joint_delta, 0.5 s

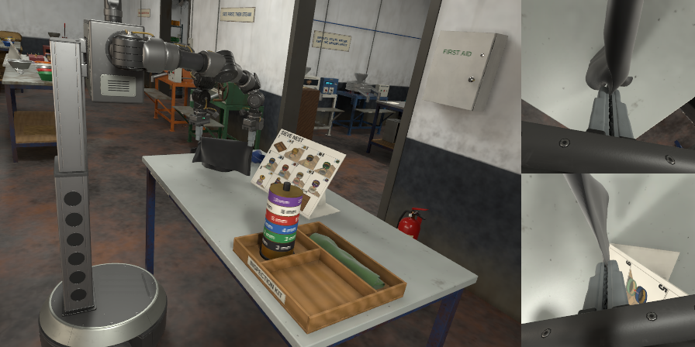R joints 89 -11 -128 37 -64 29 25, 648 -56 193, 0 0 -100, 87 50 0, 2. L joints 87 24 -113 105 -66 -9 -66, 468 179 157, 0 -1 -100, -83 -56 0, 2. Torso joints 884. Base. Camera -119 -1567 654, 46 82 -34, 89 -45 12

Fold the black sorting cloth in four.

R500500499500500499500499 L540531504481490548413498 B500500500
